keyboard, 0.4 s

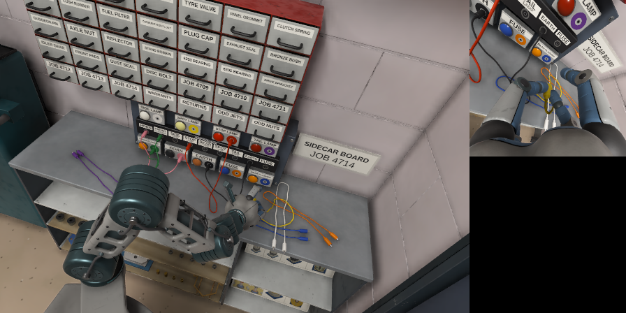R 174 793 594, 42 50 76, 88 0 -48, 6, tips 0 -11 157, 46 0 164, 0 14 158, -101 0 154. Base. Camera 1644, 10 70 71, 99 -14 0

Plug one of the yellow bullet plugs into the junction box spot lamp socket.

> a12 r3 w24 k2 e1 j1 x6
